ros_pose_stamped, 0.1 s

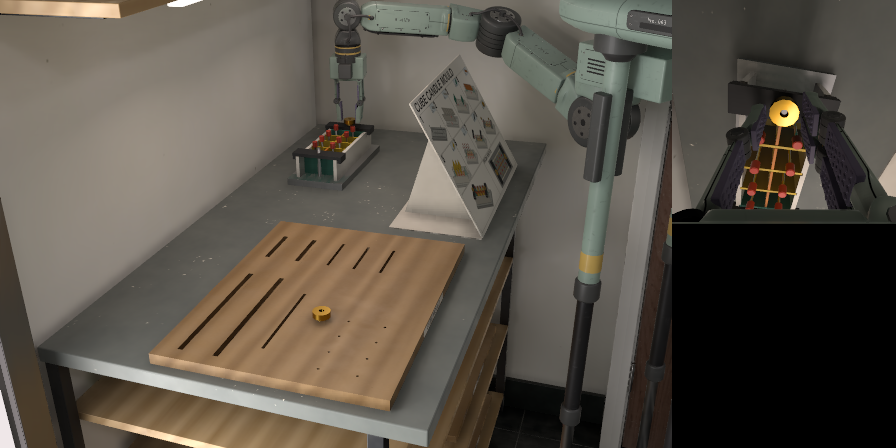R 778 280 105, 0 0 -100, -69 -72 0, 35. Base. Camera -839 1322 690, 77 -47 -42, -53 -84 -3
pose: {position: {x: 0.7783, y: 0.2800, z: 0.1049}, orientation: {x: -0.927, y: 0.374, z: 0.001, w: 0.000}}
gripper: {position: 0.0352}
base: {forward: 0.0000, left: 0.0000, turn_left: 0.000}

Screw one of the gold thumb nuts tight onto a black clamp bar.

pose: {position: {x: 0.7783, y: 0.2799, z: 0.1046}, orientation: {x: -0.992, y: 0.130, z: 0.001, w: 0.000}}
